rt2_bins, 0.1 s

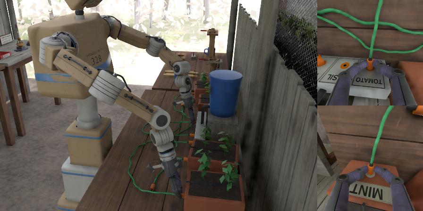R 513 -404 59, 31 -15 -94, -2 99 -16, 9, tips 0 -11 145, 0 15 146. L 522 207 46, 29 -8 -95, -6 99 -10, 8, tips 0 13 145, 0 -12 146. Base. Camera 588 -1269 809, -16 90 -41, 98 17 0

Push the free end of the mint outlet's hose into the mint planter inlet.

0 126 128 128 128 128 128 228 128 126 128 128 130 128 126 128 128 128 128 128 255 128 128 128 128 128 128 128 128 128
